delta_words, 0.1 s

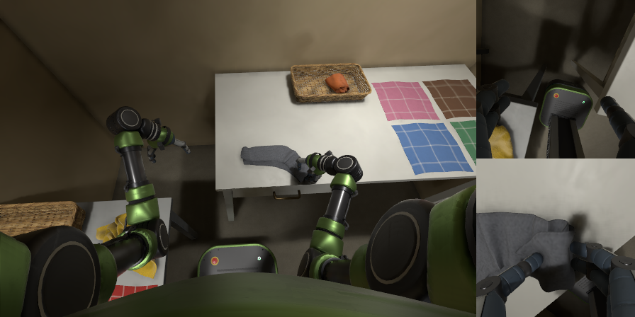R 288 843 379, -14 98 15, 69 21 -69, 33, tips 0 -24 144, 12 26 145, -12 26 145. L -263 716 397, 0 100 0, 97 0 22, 116, tips 0 67 145, 12 -66 147, -12 -66 147. Base. Head -3 62. Camera 1663, 0 88 47, 100 0 0

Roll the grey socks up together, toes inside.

R left 3 away 2 tipaway 1 tipleft 1 close 15t500508498i500492499m500492499 L right 0 close 1t500500500i500500500m500500500 B500500500
